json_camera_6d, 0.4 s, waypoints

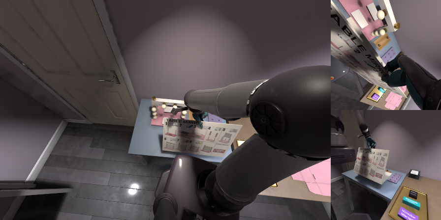R 198 80 665, 41 83 38, 12 -46 88, 0, tips 15 41 125, 25 53 125, 5 52 125, -10 43 56, -22 42 51. Base. Camera 946, 0 -53 -85
{"arm": {"position": [0.198, 0.080, 0.665], "rotation": [-0.905, 0.309, 0.292, 0.125, -0.463, 0.878], "gripper": 0.000, "thumb": [0.015, 0.041, 0.125], "index": [0.025, 0.053, 0.125], "middle": [0.005, 0.052, 0.125], "ring": [-0.010, 0.043, 0.056], "little": [-0.022, 0.042, 0.051]}, "base": [0.000, 0.000, 0.000]}

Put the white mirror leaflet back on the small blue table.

{"arm": {"position": [0.120, 0.088, 0.687], "rotation": [-0.908, 0.306, 0.287, 0.123, -0.459, 0.880], "gripper": 0.000, "thumb": [0.017, 0.074, 0.108], "index": [0.020, 0.037, 0.117], "middle": [0.005, 0.037, 0.117], "ring": [-0.011, 0.042, 0.057], "little": [-0.021, 0.042, 0.051]}, "base": [0.000, 0.000, 0.000]}
